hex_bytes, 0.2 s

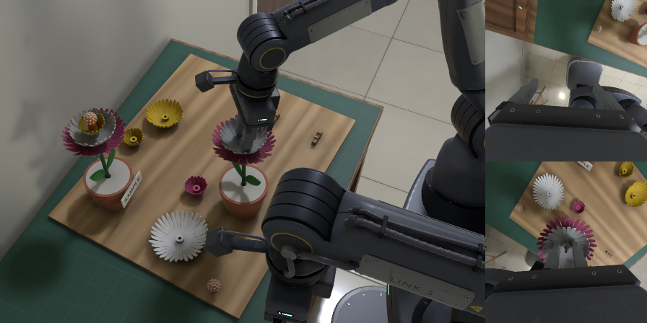R 4 855 689, -13 99 -4, -27 0 96, 24. L 60 721 305, 0 100 0, 23 0 97, 110. Base. Camera 1087, 0 80 59, 100 0 0

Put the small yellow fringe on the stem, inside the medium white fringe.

84F8256CB7F581180DC86804802801800800800000800800800
